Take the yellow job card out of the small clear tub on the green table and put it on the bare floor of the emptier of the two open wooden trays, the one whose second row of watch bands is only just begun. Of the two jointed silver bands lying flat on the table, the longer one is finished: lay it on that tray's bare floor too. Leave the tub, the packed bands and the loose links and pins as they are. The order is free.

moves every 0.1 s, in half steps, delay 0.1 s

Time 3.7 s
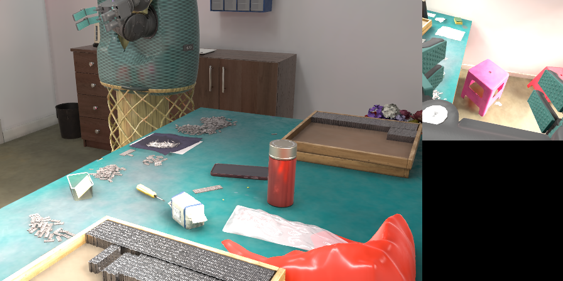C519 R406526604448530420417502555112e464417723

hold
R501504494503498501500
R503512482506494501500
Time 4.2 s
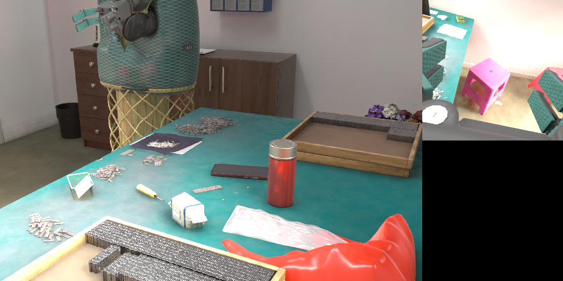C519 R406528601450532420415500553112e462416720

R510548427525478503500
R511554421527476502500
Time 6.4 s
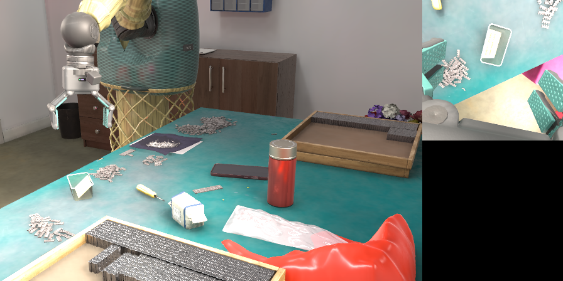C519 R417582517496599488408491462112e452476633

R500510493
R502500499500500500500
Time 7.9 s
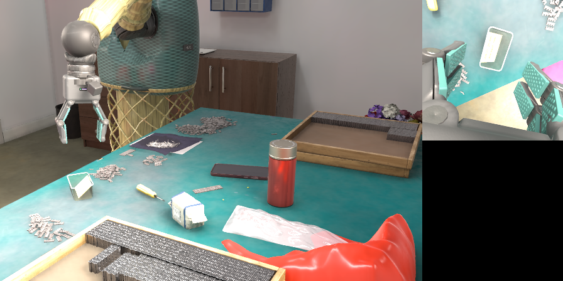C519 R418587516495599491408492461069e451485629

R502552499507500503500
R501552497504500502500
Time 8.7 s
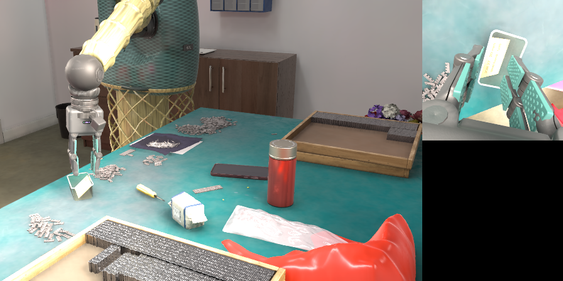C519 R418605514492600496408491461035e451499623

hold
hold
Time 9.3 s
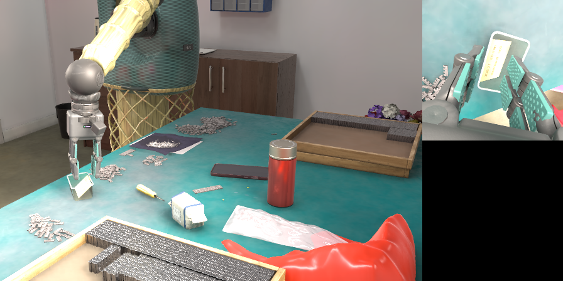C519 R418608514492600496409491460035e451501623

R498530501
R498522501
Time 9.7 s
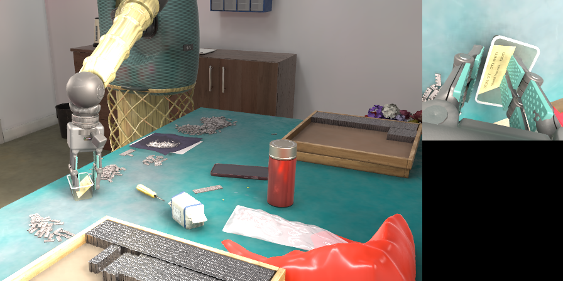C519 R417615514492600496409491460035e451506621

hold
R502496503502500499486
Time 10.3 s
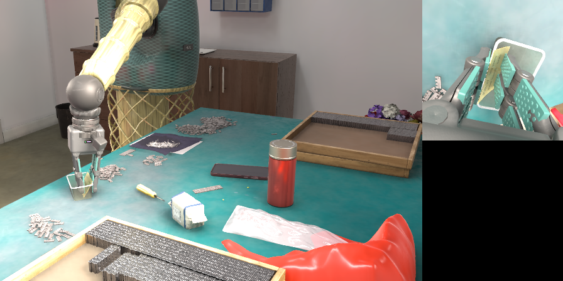C519 R418616514493600497409493460013e450507621

R508494505
R508492505501500497500
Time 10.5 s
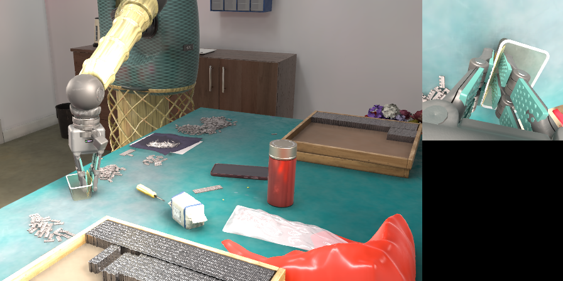C519 R419616515495600498409495460006e450506621

R505488504
R499484503
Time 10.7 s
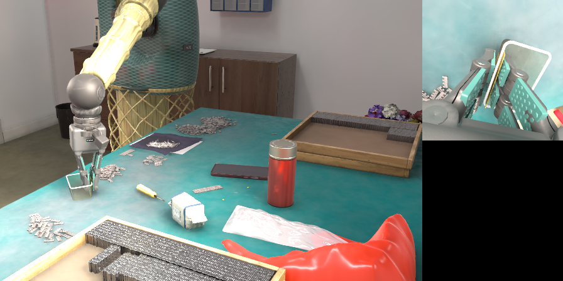C519 R420615515496600498409495460007e450505621

R499480503
R501478502
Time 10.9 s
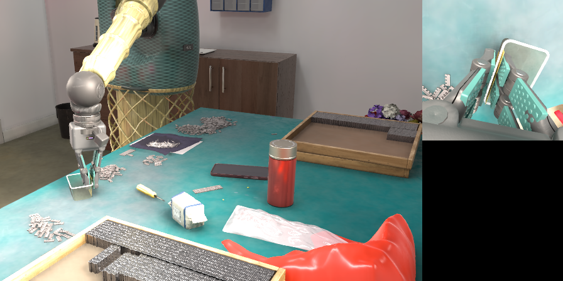C519 R420614515496600498408496460007e450504621

R503476501
R501478502e497486502
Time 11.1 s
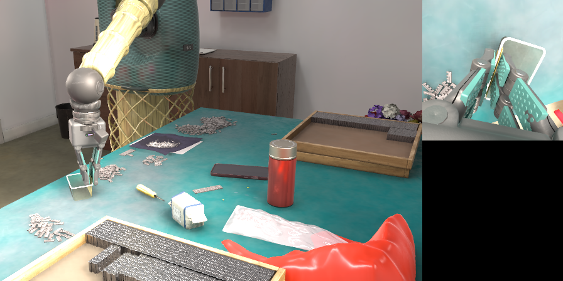C519 R420612515496600498408496460007e450503622

R501484502e495486503
R501490502
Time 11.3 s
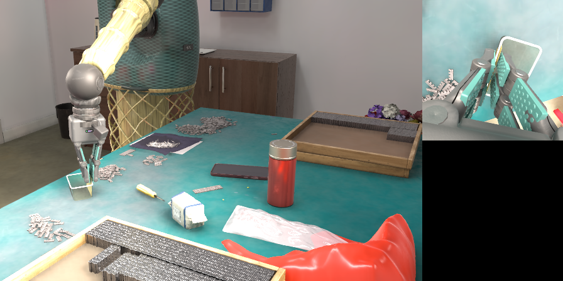C519 R420609515496600498408496460007e450501622

R501494502
hold
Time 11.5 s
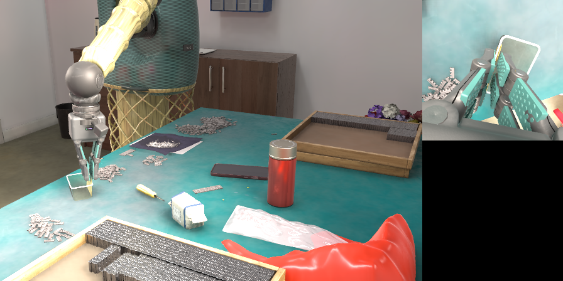C519 R420609515496600498408496460007e449501622

R501498502500500500493
hold
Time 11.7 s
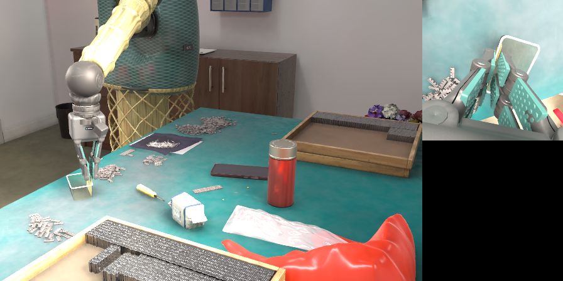C519 R420608515496600498408496460007e450500622

hold
hold
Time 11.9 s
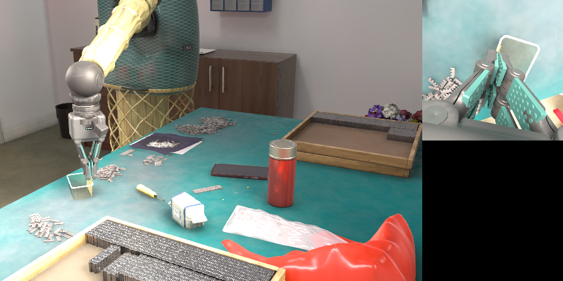C519 R420608515496600499408496460000e450500622

hold
hold
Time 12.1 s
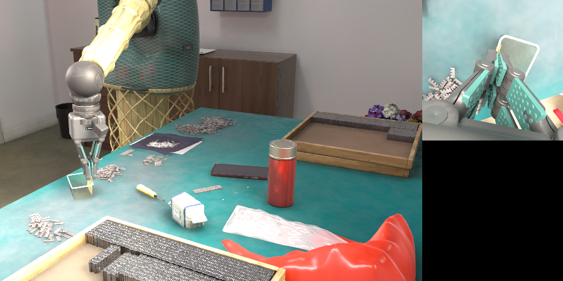C519 R420608515496600499408496460000e450500622

R498476501
R498452501
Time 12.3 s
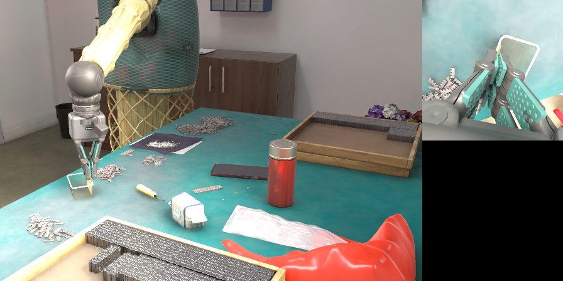C519 R420608515496600499408496460000e450500622

R498430501
R501422502498500501500
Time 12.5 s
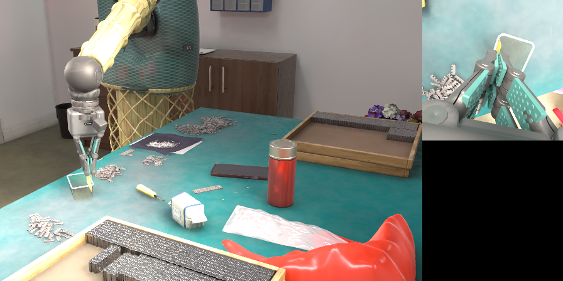C519 R420604515496600499408496460000e450498623

R522426508494492499500
R544436517492482498500e523432535
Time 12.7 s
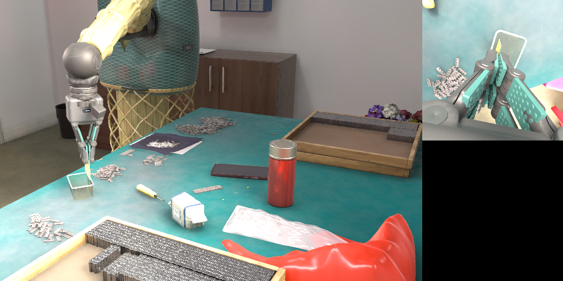C519 R420595515496600498408496460000e450493625

R567450526487474499500e533428543
R579466530483470496500e536430548
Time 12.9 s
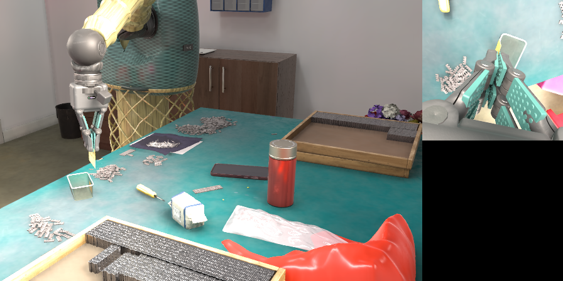C519 R424589516498600494411495454000e452486629

R584474531482468497500e532432550
R584476531483468496500
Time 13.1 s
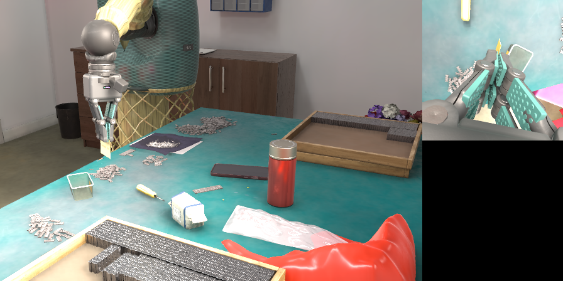C519 R433585519500599488417493445000e457478634

R587476535483466496500
R589480535484466498500
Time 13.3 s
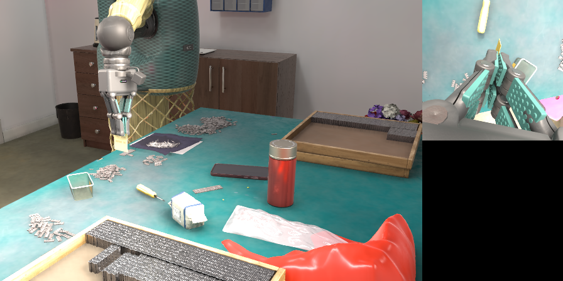C519 R442583523502598481424490436000e459471639

R591482534487466499500
R591486534487466499500
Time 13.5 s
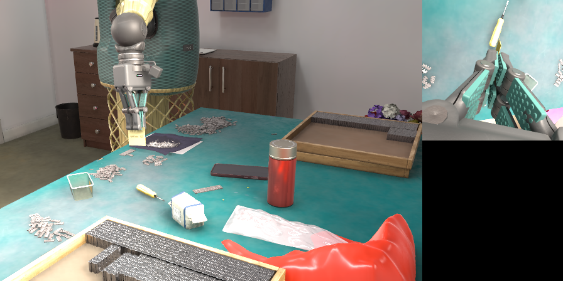C519 R452581526506597476433486427000e462465644

R591488534487464499500e501460531
R593488538488464500500
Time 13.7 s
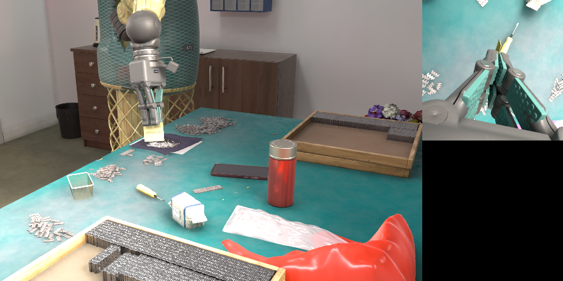C519 R462579530509596472443482420000e463461648

R595490537491464501500e525482531
R595494537492464503500
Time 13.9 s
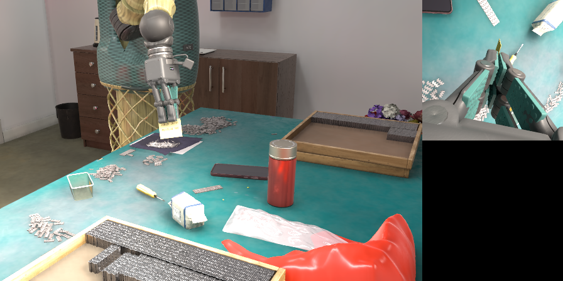C519 R472578533513594469455478413000e464457652

R598498537492464503500
R596498538492464503500
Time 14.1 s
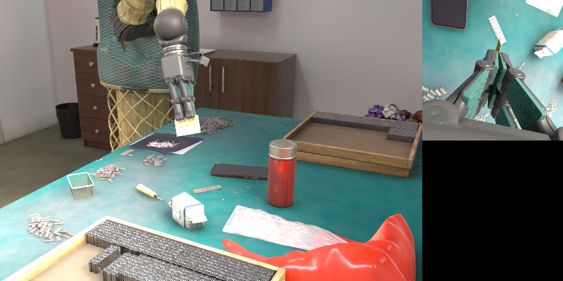C519 R483577537517593468467475409000e468456655

R596498538491464504500
R599500539491466504500
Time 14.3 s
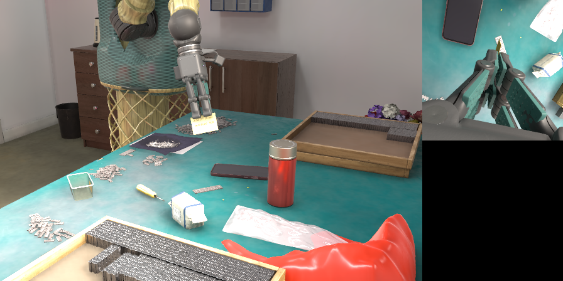C519 R493577541520593468481472406000e470455657

R601502539488466503500
R604504540487466501500e530500524
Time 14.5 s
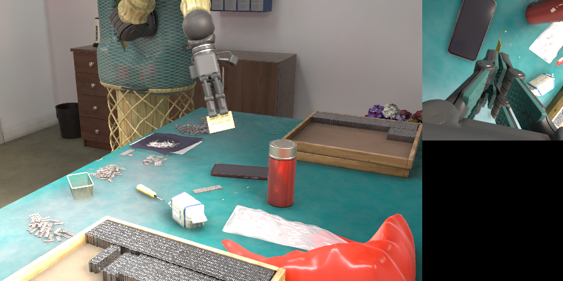C519 R504578545522592467493468406000e472454660

R603504541487468501500
R604506540484470501500
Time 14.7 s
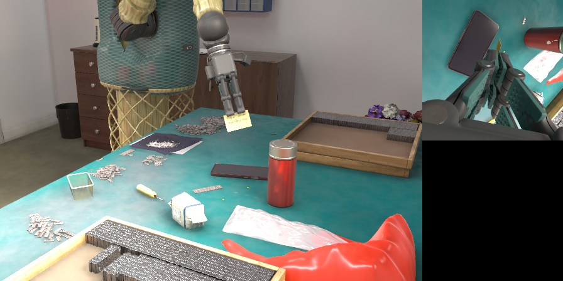C519 R515578549526590466506463407000e476454662

R601508539480472499500
R601510539481474496500
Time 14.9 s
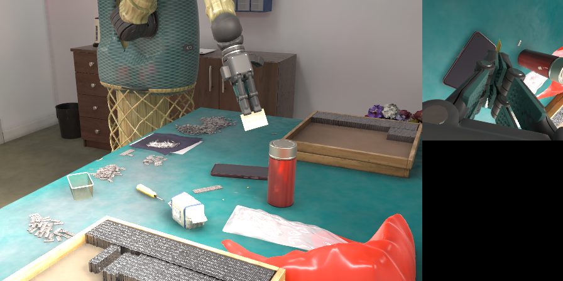C519 R527579553529589464517458411000e479454665

R603512541481474496500
R603514538478476495500
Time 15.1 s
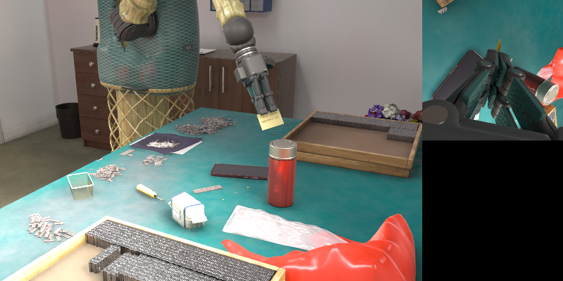C519 R538580557534585460525451416000e480455665

R601516539477478494500
R601516539476478492500
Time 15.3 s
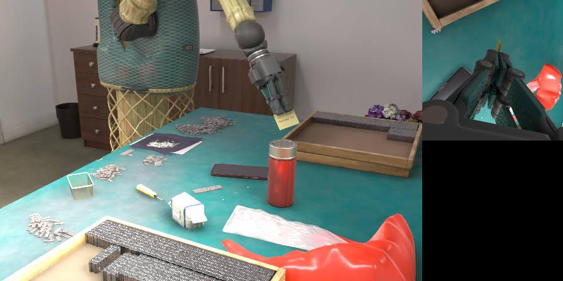C519 R550581561538582457532444423000e481456665

R600516538476478492500
R600516538476480492500
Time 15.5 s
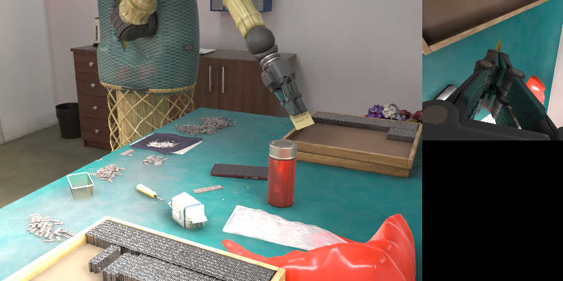C519 R561583566544577453537437432000e480458662

R600520538476480492500e484548446
R597524535476480492500e478562433
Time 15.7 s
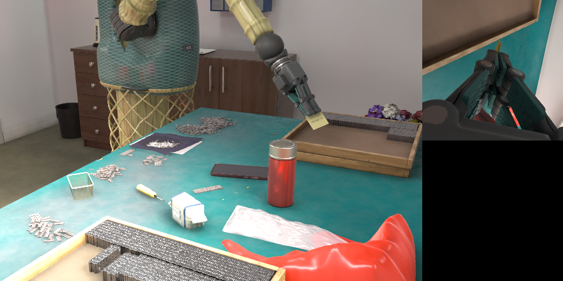C519 R572585570549571450540430441000e480462659

R578536528480484491500
R560550523486486493500
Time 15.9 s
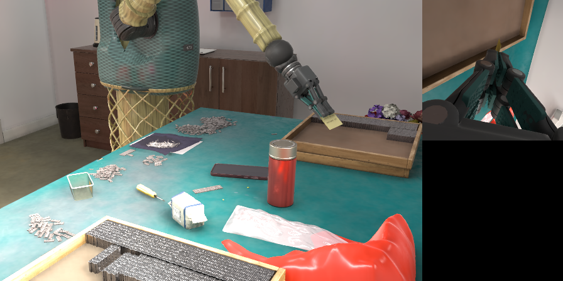C519 R583588574555565447543424451000e479468653

R546558516490490495500
R534560512492492495500
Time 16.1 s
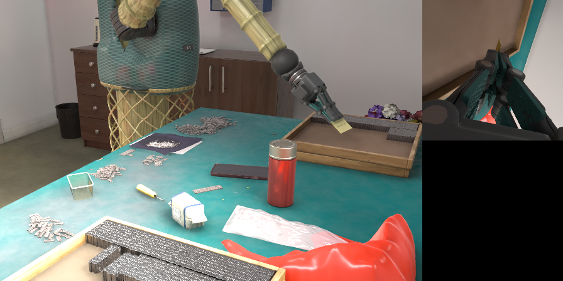C519 R590593576559561447543421457000e479475648

R519548507495496496500
R507532503496498498500
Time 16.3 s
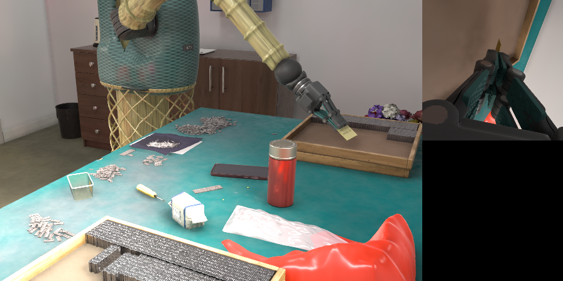C519 R594599578561559446544419461000e480482644

R501520502
R500514500
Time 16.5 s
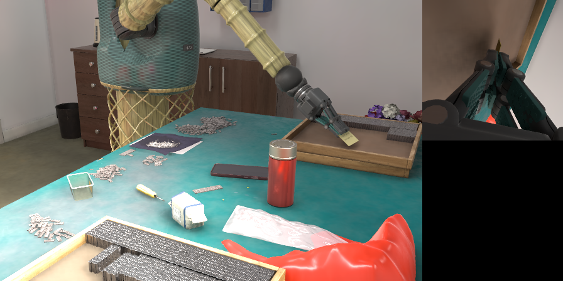C519 R595603578562557446543418463000e480486642

hold
R497504499
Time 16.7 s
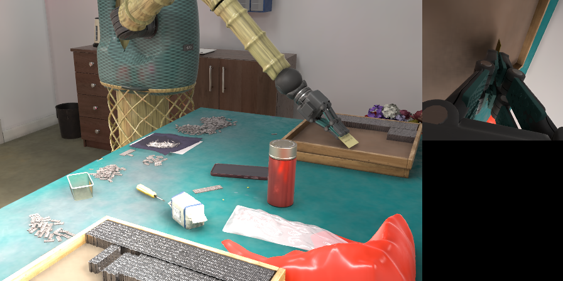C519 R595604578562557446543418463000e480488642

hold
hold
